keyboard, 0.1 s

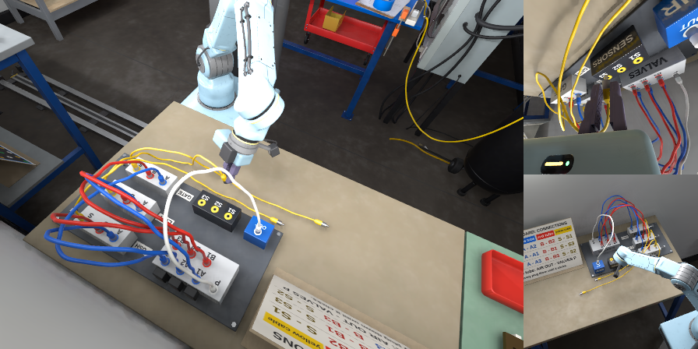R -27 541 357, -29 90 -32, 60 -9 -79, 12. Camera 665, 8 82 56, 100 -9 0

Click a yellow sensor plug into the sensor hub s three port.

> a11 f3 s7 k1 q1 j3 x6
